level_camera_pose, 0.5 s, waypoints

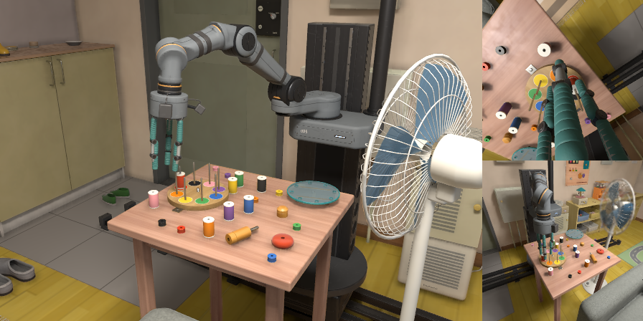R -210 441 1117, -10 99 -6, -88 -6 48, 47. Base. Camera 550, 0 36 93, 100 0 0
R447610529490599494412494548047 B500500500

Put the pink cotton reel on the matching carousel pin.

R437619515477596485413486548047
